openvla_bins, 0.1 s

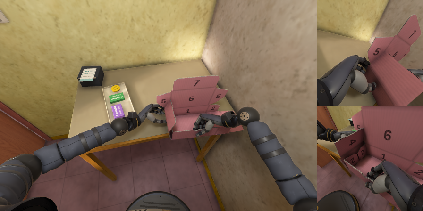R 176 125 667, -49 77 41, -45 -62 65, 0, tips 14 36 124, 24 51 124, 5 48 122, -12 45 120, -27 49 109. L 29 49 697, 91 28 30, -9 84 -53, 49, tips 11 -18 124, 21 -80 125, 4 -84 126, -13 -74 122, -27 -75 109. Base. Head 3 52. Camera 1443, 0 -61 -79

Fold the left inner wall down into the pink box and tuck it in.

128 128 128 128 128 128 1 128 128 128 128 128 128 128 128 128 128 128 128 128 128 128 128 128 128 128 128 128 129 128 129 128 128 128 128 128 128 128 128 128 128 128 128 128 128 128 128 128 128
